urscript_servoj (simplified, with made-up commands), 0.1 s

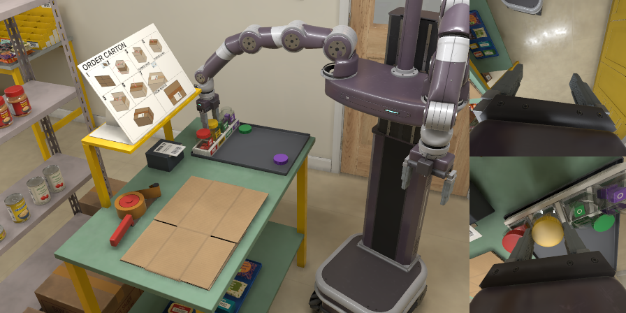R joints 67 84 1 49 0 48 -162, 269 -685 114, -1 1 -100, -100 -8 1, 58. L joints 19 13 36 97 0 34 -19, 399 302 304, 0 0 -100, 0 100 0, 94. Torso joints 876. Base. Camera 1380 639 1080, -57 -61 -56, -69 72 -8
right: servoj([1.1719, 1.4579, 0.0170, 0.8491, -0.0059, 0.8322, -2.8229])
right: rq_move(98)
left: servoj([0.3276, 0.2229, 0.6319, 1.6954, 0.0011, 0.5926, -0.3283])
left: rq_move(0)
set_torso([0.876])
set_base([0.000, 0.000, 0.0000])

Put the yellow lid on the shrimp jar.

right: servoj([1.1735, 1.4745, 0.0180, 0.8342, -0.0043, 0.8225, -2.6730])
right: rq_move(110)
left: servoj([0.3243, 0.2233, 0.6316, 1.6949, -0.0008, 0.5932, -0.3237])
set_base([0.000, 0.000, 0.0001])
